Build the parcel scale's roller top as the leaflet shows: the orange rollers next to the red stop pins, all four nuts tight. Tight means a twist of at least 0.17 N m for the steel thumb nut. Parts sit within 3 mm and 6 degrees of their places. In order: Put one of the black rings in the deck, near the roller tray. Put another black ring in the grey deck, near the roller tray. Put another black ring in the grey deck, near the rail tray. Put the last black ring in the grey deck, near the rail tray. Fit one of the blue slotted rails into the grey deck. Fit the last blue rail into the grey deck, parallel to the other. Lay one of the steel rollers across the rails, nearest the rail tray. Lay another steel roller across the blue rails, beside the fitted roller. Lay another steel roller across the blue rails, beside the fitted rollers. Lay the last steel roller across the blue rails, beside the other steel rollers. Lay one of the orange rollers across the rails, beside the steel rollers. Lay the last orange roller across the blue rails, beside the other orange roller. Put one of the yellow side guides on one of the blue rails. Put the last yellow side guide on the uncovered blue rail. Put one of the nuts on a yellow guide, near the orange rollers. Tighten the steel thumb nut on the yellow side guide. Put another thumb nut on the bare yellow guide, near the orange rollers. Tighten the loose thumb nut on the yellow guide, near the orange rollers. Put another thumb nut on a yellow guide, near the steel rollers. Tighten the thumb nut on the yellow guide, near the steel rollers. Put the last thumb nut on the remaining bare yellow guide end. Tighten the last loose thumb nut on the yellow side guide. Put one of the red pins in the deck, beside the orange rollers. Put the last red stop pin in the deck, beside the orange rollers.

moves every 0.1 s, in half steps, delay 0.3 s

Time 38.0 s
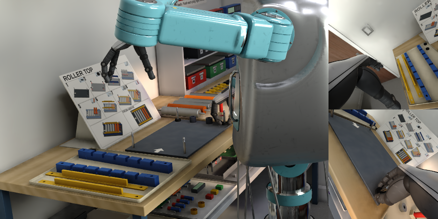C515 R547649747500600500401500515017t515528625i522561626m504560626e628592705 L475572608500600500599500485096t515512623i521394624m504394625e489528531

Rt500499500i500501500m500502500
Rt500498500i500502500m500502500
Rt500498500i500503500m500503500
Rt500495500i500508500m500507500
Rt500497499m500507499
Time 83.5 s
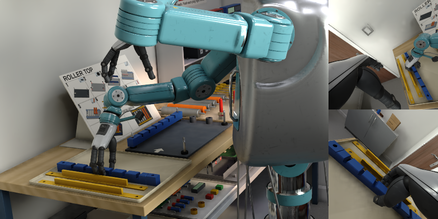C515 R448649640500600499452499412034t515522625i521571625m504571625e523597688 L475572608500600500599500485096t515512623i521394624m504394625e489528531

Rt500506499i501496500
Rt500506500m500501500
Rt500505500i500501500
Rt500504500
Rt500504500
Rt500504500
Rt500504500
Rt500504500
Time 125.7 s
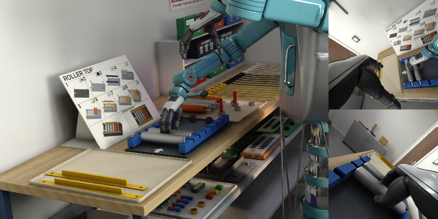C515 R497645708487595473454470416033t515523624i521572626m504572626e562589792 L527572679500600500600500501096t515512623i521394624m504394625e554528606

R501434512502500499500e491464527
R509436541503500498500t501501500
R516446573503500498500
R522466601503500498500
R524486617503500498500
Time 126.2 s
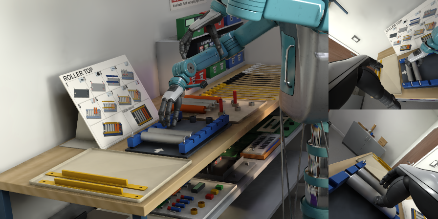C515 R497634709487596474454471416035t514521624i521571626m504572625e560584796 L527572679500600500600500501096t515512623i521394624m504394625e554528606

R526498623505500496500
R525500625505500496500
R525500625505500496500
R525502625506500498500
R526502623e555468546
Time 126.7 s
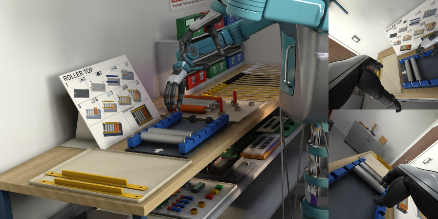C515 R503626735488597477453475416034t515522624i521571626m504571625e571576815 L527572679500600500600500501096t515512623i521394624m504394625e554528606

R525502625505500496500e553466540
R525500625505500496500e548468534
R525500625505500496500
R525502625506500498500
R525502625506500498500
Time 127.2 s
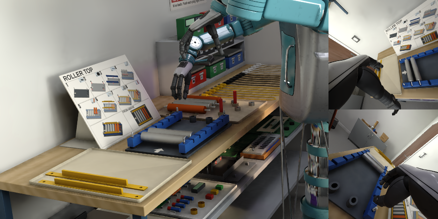C515 R510626768490598481452479415034t515522624i521571626m504571625e586568828 L527572679500600500600500501096t515512623i521394624m504394625e554528606

R524502620
R522504611503500498500
R519516594505502496500
R515528572
R510540543503500498500
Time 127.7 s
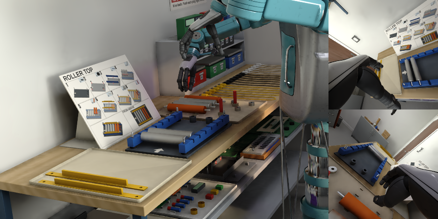C515 R516626801491599485452483414034t515522624i521571626m504571625e596562834 L527572679500600500600500501096t515512623i521394624m504394625e554528606

R505542519
R500528507
hold
R500500500
hold
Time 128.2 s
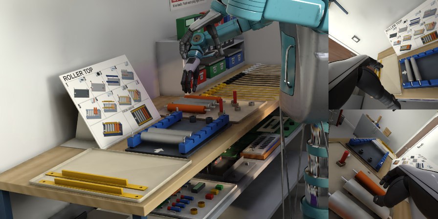C515 R520635818493599487451486414034t515522624i521571626m504571625e596566833 L527572679500600500600500501096t515512623i521394624m504394625e554528606

hold
hold
Re503508498
Re506520495
Re508528494
Re508530491
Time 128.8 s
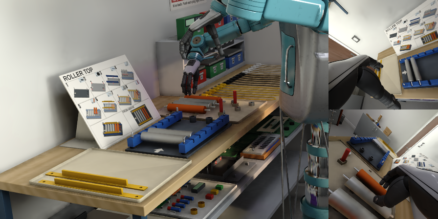C515 R520635818493599488451486414034t515522624i521571626m504571625e596566833 L527572679500600500600500501096t515512623i521394624m504394625e554528606

R499500498e507532490
Re506534488
Re505536486
Re505538484
Re501542479
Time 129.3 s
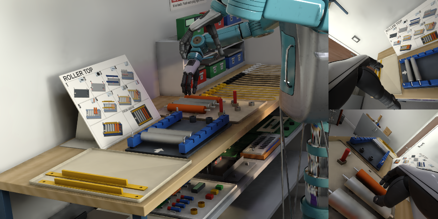C515 R520635818493599488451486414034t515522624i521571626m504571625e598572831 L527572679500600500600500501096t515512623i521394624m504394625e554528606

Re499542476
Re497542472
Re493542470
Re492536473
R500500500
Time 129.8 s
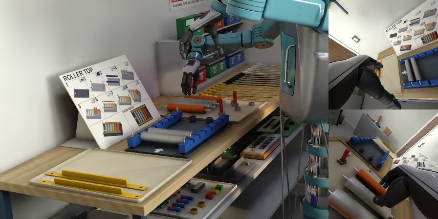C515 R520635818493599488451486414034t515522624i521571626m504571625e598583826 L527572679500600500600500501096t515512623i521394624m504394625e554528606

hold
hold
R500522500t500503500i500498500m500499500
R498544501t500507499i500495499m500497499
R500556500t500503500i500498500m500499500
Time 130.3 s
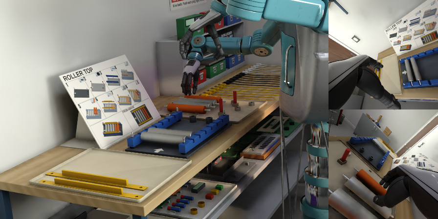C515 R520635818493599488451486414034t515522624i521571626m504571625e597589821 L527572679500600500600500501096t515512623i521394624m504394625e554528606

R500550500501500502500t500499500m500499500
R500540500
R500528500
R500516500
hold
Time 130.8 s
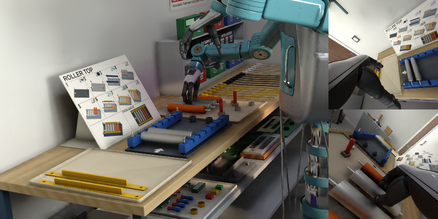C515 R520646818493599488451486414029t515525624i521569625m504570625e595592818 L527572679500600500600500501096t515512623i521394624m504394625e554528606

hold
hold
Rt500508498i500493498m500497499
Rt501518495i500487496m501494498
Rt502526492i500482495m501491497
hold
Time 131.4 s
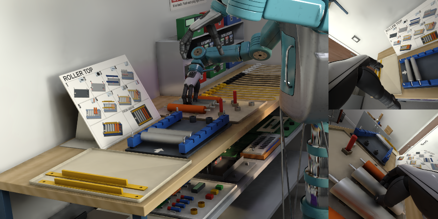C515 R519648818492599488451486414030t515525624i521570626m504570625e595593817 L527572679500600500600500501096t515512623i521394624m504394625e554528606

R500496500
R500480500
R500456500
R500432500
R500420490
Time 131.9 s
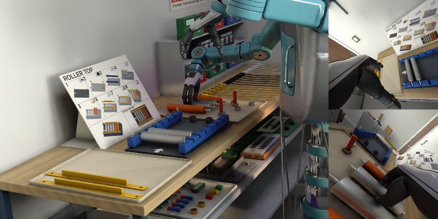C515 R519648818493599488451486414027t516526624i522568625m505568625e595593818 L527572679500600500600500501096t515512623i521394624m504394625e554528606

R498416474497500500500
R493430448496500501500
R488458421495500504500
R485482401
R483494395494498502500t504525492
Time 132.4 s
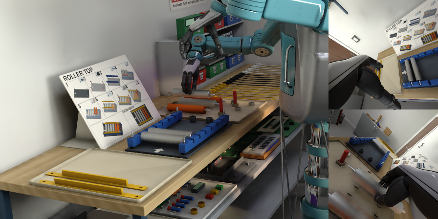C515 R519630814493599488451486414027t515526624i522567625m505568625e598589822 L527572679500600500600500501096t515512623i521394624m504394625e554528606

R483498395494498502500
R481498396494500502500
R481498396495500504500
R484498397495500504500
R484498397495500504500
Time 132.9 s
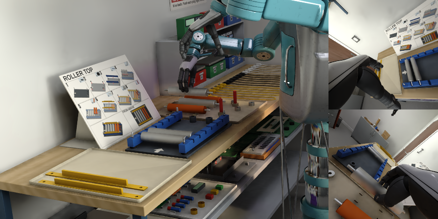C515 R515626791491598484452482414026t516526624i522567625m505568625e598594817 L527572679500600500600500501096t515512623i521394624m504394625e554528606

R484498397495498504500
R483498395494498502500
R483498395494500502500
R484498397495500504500
R484498397e471522439
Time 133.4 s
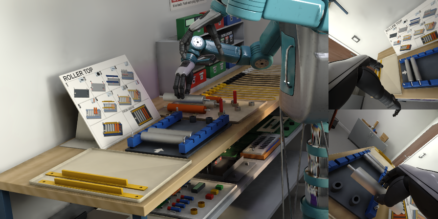C515 R511626763489597481453478415026t516526624i522567625m505568625e592601808 L527572679500600500600500501096t515512623i521394624m504394625e554528606

R482500398495500504500
R484504399
R485514411496498501500
R487528427497498502500
R492538450497500502500
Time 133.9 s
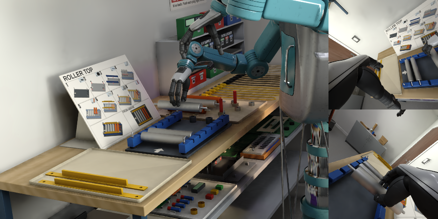C515 R506626736487596477453474416026t516526624i522567625m505568625e584606793 L527572679500600500600500501096t515512623i521394624m504394625e554528606

R499540476
R500530493
hold
R500502500
hold
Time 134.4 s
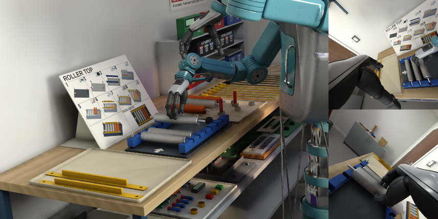C515 R503635719486596475454471416026t516526624i522567625m505568625e582610782 L527572679500600500600500501096t515512623i521394624m504394625e554528606

hold
R500510503
R498522504499500498500
R498520504
R498512501
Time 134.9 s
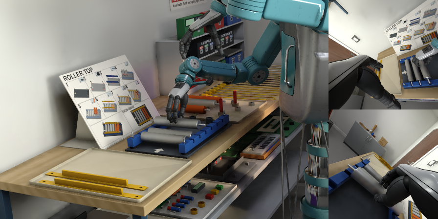C515 R503636719486596474454471416026t516526624i522567625m505568625e582610782 L527572679500600500600500501096t515512623i521394624m504394625e554528606

R500510500
R502514499t504525491m500493498
R501514502
R501512502
hold
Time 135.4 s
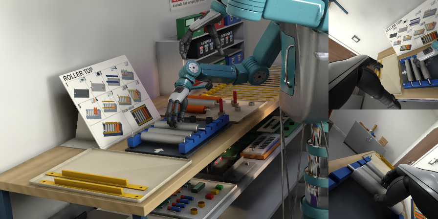C515 R503641719487596474454471416026t516526624i522567625m505568625e582610782 L527572679500600500600500501096t515512623i521394624m504394625e554528606

R500502500
hold
hold
hold
Rt501513497i499492498m500496499
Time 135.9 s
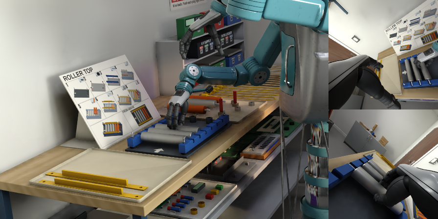C515 R503643719487596474454471416026t517527624i522568625m505568625e583611781 L527572679500600500600500501096t515512623i521394624m504394625e554528606

Rt499500500i500499500m500499500
Rt500499500i500501500m500501500
R500500500t500499500i500502500m500502500
Rt501499500i500502500m500503500
Ri500502500
Rt500499500m500501500
Rm500499500
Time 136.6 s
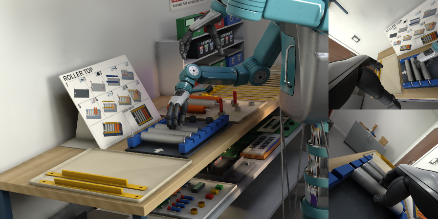C515 R503643719487596474454471416030t516524624i522569626m505570625e583610781 L527572679500600500600500501096t515512623i521394624m504394625e554528606

R500492500
R500474500t500499500
R500454503t499499500
R502438506502500499500m500501500
R506436528503500498500i499500500
R513446560505500496500t499500500
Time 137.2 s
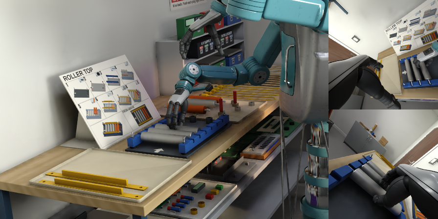C515 R503641719487596474454471416033t517523624i522571626m505570625e582610782 L527572679500600500600500501096t515512623i521394624m504394625e554528606

R519464591506500495500
R523484613506500495500e527484565
R525496622509500496500
R526500623509500496500
R525500622509500496500
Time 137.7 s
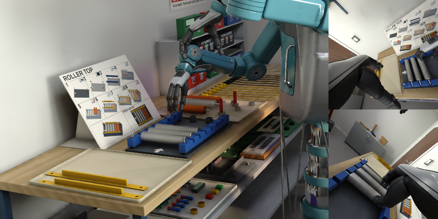C515 R505627731488597477453474416034t516522624i521571626m505571625e582606791 L527572679500600500600500501096t515512623i521394624m504394625e554528606

R525500622508500494500
R526500623508500494500
R525500625509500496500
R525502625509500496500
R525502622509502496500e525470536
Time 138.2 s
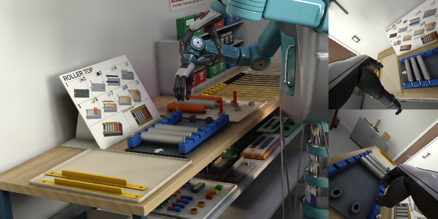C515 R513626767492599485452483414034t515522624i521571626m505571625e594598812 L527572679500600500600500501096t515512623i521394624m504394625e554528606

R525500622509502496500
R526500623509500496500
R525502622509500496500
R524504615508500494500
R521512600508500494500
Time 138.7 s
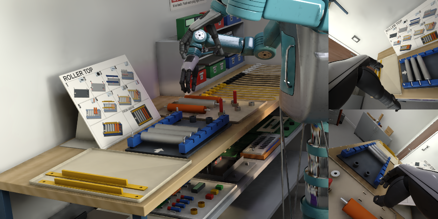C515 R519626796495600492451490413034t515522624i521571626m505571625e600592820 L527572679500600500600500501096t515512623i521394624m504394625e554528606

R516524581508500497500
R510534556506502498500
R506542531
R503536510
hold
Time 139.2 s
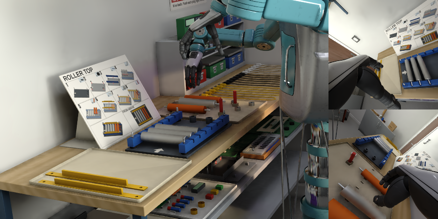C515 R525630826499600498451498413034t515522624i521571626m505571625e600584825 L527572679500600500600500501096t515512623i521394624m504394625e554528606

R500504500
R500500500502500499500
hold
R499502498
R499522498
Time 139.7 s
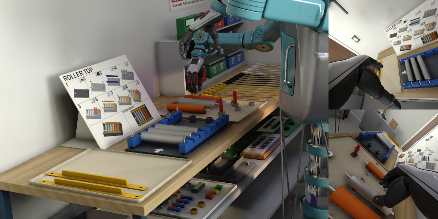C515 R526636828500600499450499413034t515522624i521571626m505571625e600585825 L527572679500600500600500501096t515512623i521394624m504394625e554528606

R500544497
R500552497
R500550500
R500540500
R499528498
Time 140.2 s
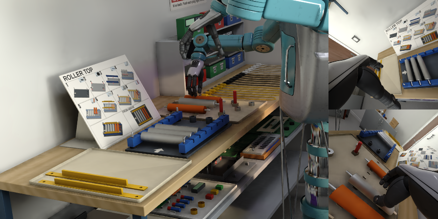C515 R526640828500600500450500413034t515522624i521571626m505571625e599587823 L527572679500600500600500501096t515512623i521394624m504394625e554528606

R500514500
hold
hold
hold
Ri500494500m499495500
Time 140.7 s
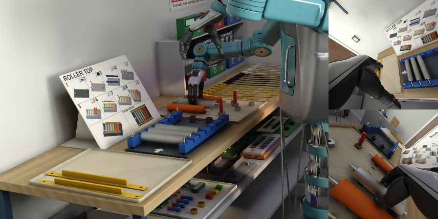C515 R526649828500600500450500413034t515523624i521571626m505571625e597590821 L527572679500600500600500501096t515512623i521394624m504394625e554528606

hold
Ri500498500m500498500
Rt501511498i500494498m500499499
Rt502521495i499488496m500496498
Rt502527492i499483495m500492497
R500490500i499483495
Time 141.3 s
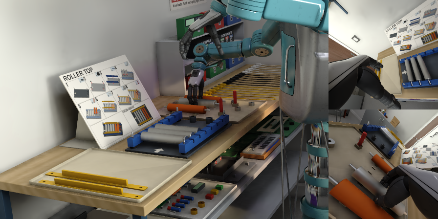C515 R526649828500600500450500413031t515522624i521569626m504569626e597590821 L527572679500600500600500501096t515512623i521394624m504394625e554528606

R500474500t502526492i500482495m501491497
R498452501
R500432500
R497420490498498501500
R495416474497498502500
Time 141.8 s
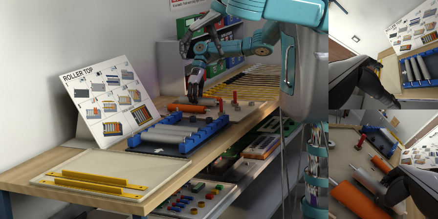C515 R526646828500600500450500413028t515525624i521567626m504568625e598589821 L527572679500600500600500501096t515512623i521394624m504394625e554528606

R491430449495500504500
R488456421492500503500
R484480404491500504500
R484494397491500504500t504527491
R483498395491500504500
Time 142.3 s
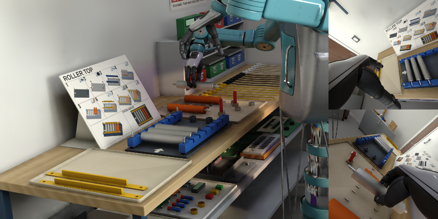C515 R524627818498600497451496413028t514525624i522567626m505568625e602586825 L527572679500600500600500501096t515512623i521394624m504394625e554528606

R483498395491498504500
R483498395491498504500
R481498396491500504500
R482500398491500504500
R484498397492500506500
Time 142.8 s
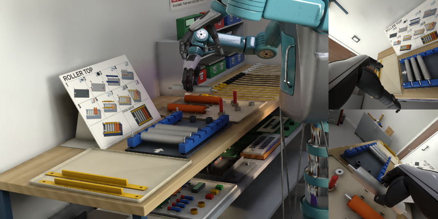C515 R520626793495599491452489413028t515525624i522567626m505569625e601592820 L527572679500600500600500501096t515512623i521394624m504394625e554528606

R484498397492500506500
R481498396491500504500
R481498396492498503500
R484498397494498505500
R484500397492500506500
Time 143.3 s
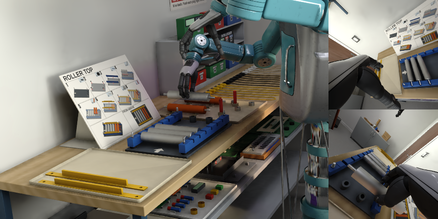C515 R515626762490598483452480414028t515525624i522567626m505568625e595601809 L527572679500600500600500501096t515512623i521394624m504394625e554528606

R484504399491500504500
R485516411492500503500
R488530428494500505500t505526491
R494540452495500504500
R497540477
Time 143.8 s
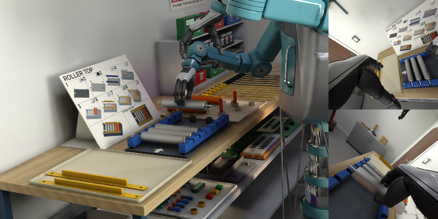C515 R510628736487596476454473416028t515525624i522567626m505568625e588607796 L527572679500600500600500501096t515512623i521394624m504394625e554528606

R498530491498500501500
R499514498
hold
R501498502
hold
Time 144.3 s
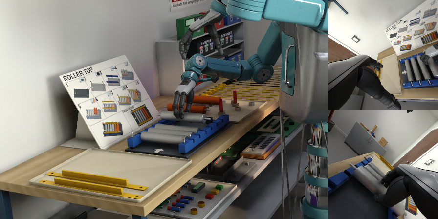C515 R509636729486596474454470416028t517525624i522567626m505568625e588610790 L527572679500600500600500501096t515512623i521394624m504394625e554528606

Rt502527491i498483494
hold
R500504500500498500500
R498514501
R497520500500498500500
R499520498500498500500
R500516500500498500500t501526492m500493498
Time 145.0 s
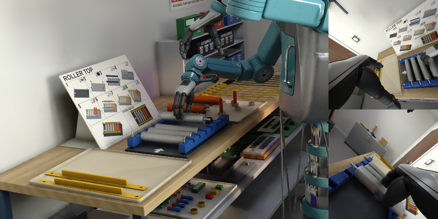C515 R509636729486596474455470416028t517525624i520568625m505568625e589610790 L527572679500600500600500501096t515512623i521394624m504394625e554528606

R500510500
R500508500
R502510499
R502514499e506506491
R500514500
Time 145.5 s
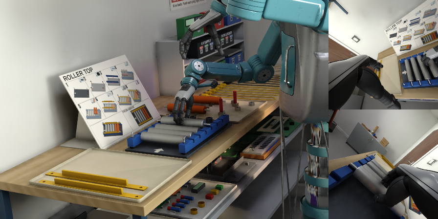C515 R508641729486596474456470415028t516525624i520567625m504568625e589610790 L527572679500600500600500501096t515512623i521394624m504394625e554528606

R500510500
Rt501527491
R501500502
hold
hold
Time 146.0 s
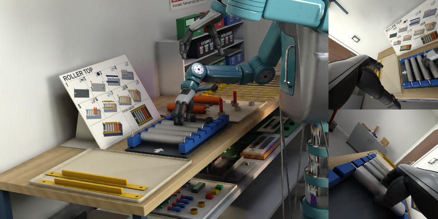C515 R508645729486596474456470415028t516525624i520567625m504568625e589611788 L527572679500600500600500501096t515512623i521394624m504394625e554528606

R500500500t501520494i500487496m500495498
Rt500507498i500496499m500498499
Rt500499500i500501500m500501500
Rt500499500i500501500m500501500
Rt500499500i500501500m500502500
Rt500498500i500502500m500502500
